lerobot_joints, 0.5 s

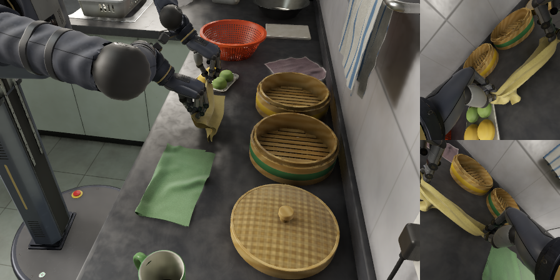R joints 86 23 -114 120 29 -85 110, 479 -39 78, 16 -3 -99, 99 1 16, 0, tips 15 38 124, 24 48 125, 6 50 125, -10 42 56, -22 42 51. L joints 83 55 -110 122 25 -50 75, 511 162 77, 15 -3 -99, -93 34 -15, 0, tips 15 -38 125, 25 -49 125, 6 -48 125, -10 -42 56, -22 -42 51. Torso joints 691. Base. Camera 542 -865 648, -2 78 -63, 100 3 0
{"right_j1.pos": 86.4, "right_j2.pos": 23.3, "right_j3.pos": -113.7, "right_j4.pos": 120.3, "right_j5.pos": 28.6, "right_j6.pos": -84.6, "right_j7.pos": 109.9, "right_grip.pos": 0, "right_thumb_x.pos": 15.0, "right_thumb_y.pos": 38.2, "right_thumb_z.pos": 124.4, "right_index_x.pos": 24.4, "right_index_y.pos": 48.0, "right_index_z.pos": 125.0, "right_middle_x.pos": 5.6, "right_middle_y.pos": 49.5, "right_middle_z.pos": 125.3, "right_ring_x.pos": -10.5, "right_ring_y.pos": 42.5, "right_ring_z.pos": 56.0, "right_little_x.pos": -21.9, "right_little_y.pos": 42.0, "right_little_z.pos": 50.7, "left_j1.pos": 83.2, "left_j2.pos": 54.9, "left_j3.pos": -109.7, "left_j4.pos": 121.6, "left_j5.pos": 25.0, "left_j6.pos": -49.9, "left_j7.pos": 75.1, "left_grip.pos": 0, "left_thumb_x.pos": 14.8, "left_thumb_y.pos": -37.6, "left_thumb_z.pos": 124.8, "left_index_x.pos": 24.6, "left_index_y.pos": -48.9, "left_index_z.pos": 125.3, "left_middle_x.pos": 6.2, "left_middle_y.pos": -48.3, "left_middle_z.pos": 125.5, "left_ring_x.pos": -9.9, "left_ring_y.pos": -42.5, "left_ring_z.pos": 56.0, "left_little_x.pos": -21.7, "left_little_y.pos": -41.6, "left_little_z.pos": 51.2, "t1.pos": 691.4, "forward.pos": 0.0, "left.pos": 0.0, "turn_left.pos": 0.0}

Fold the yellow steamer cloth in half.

{"right_j1.pos": 76.2, "right_j2.pos": 15.3, "right_j3.pos": -123.0, "right_j4.pos": 123.1, "right_j5.pos": 10.8, "right_j6.pos": -100.4, "right_j7.pos": 121.5, "right_grip.pos": 0, "right_thumb_x.pos": 20.4, "right_thumb_y.pos": 75.7, "right_thumb_z.pos": 104.2, "right_index_x.pos": 16.8, "right_index_y.pos": 29.0, "right_index_z.pos": 115.3, "right_middle_x.pos": 4.5, "right_middle_y.pos": 33.0, "right_middle_z.pos": 114.9, "right_ring_x.pos": -10.2, "right_ring_y.pos": 42.6, "right_ring_z.pos": 56.1, "right_little_x.pos": -21.3, "right_little_y.pos": 41.7, "right_little_z.pos": 51.3, "left_j1.pos": 66.1, "left_j2.pos": 60.3, "left_j3.pos": -110.9, "left_j4.pos": 128.6, "left_j5.pos": -10.1, "left_j6.pos": -54.6, "left_j7.pos": 90.6, "left_grip.pos": 0, "left_thumb_x.pos": 19.8, "left_thumb_y.pos": -76.9, "left_thumb_z.pos": 103.9, "left_index_x.pos": 17.5, "left_index_y.pos": -30.3, "left_index_z.pos": 116.0, "left_middle_x.pos": 3.7, "left_middle_y.pos": -30.5, "left_middle_z.pos": 114.1, "left_ring_x.pos": -10.3, "left_ring_y.pos": -42.5, "left_ring_z.pos": 55.8, "left_little_x.pos": -21.3, "left_little_y.pos": -41.6, "left_little_z.pos": 51.2, "t1.pos": 691.5, "forward.pos": 0.0, "left.pos": 0.0, "turn_left.pos": 0.0}
